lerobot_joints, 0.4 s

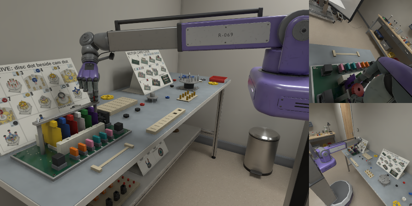R joints -2 85 250 34 -101 -114, 713 117 143, 0 1 -100, -47 88 0, 20, tips 15 28 122, 24 63 123, 6 64 123, -8 29 64, -18 31 57. Torso joints 704. Base. Camera 236 813 394, 30 -90 -32, -95 -32 2
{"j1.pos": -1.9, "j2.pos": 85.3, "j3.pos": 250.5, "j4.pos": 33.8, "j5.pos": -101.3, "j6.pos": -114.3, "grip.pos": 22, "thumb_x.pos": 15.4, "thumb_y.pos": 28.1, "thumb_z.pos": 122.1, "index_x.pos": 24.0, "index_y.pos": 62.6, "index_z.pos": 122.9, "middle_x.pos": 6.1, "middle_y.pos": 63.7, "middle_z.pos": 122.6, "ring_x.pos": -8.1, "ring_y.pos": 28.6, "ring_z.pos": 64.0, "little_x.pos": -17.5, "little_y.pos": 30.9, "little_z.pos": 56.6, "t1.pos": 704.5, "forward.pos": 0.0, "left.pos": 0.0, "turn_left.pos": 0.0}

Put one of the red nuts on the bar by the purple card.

{"j1.pos": -0.3, "j2.pos": 85.0, "j3.pos": 200.2, "j4.pos": 37.3, "j5.pos": -85.6, "j6.pos": -92.7, "grip.pos": 6, "thumb_x.pos": 15.4, "thumb_y.pos": 41.1, "thumb_z.pos": 118.1, "index_x.pos": 22.4, "index_y.pos": 53.6, "index_z.pos": 120.8, "middle_x.pos": 5.7, "middle_y.pos": 58.2, "middle_z.pos": 119.8, "ring_x.pos": -8.5, "ring_y.pos": 28.9, "ring_z.pos": 62.5, "little_x.pos": -16.9, "little_y.pos": 31.0, "little_z.pos": 57.4, "t1.pos": 704.3, "forward.pos": 0.1, "left.pos": -0.2, "turn_left.pos": 0.0}
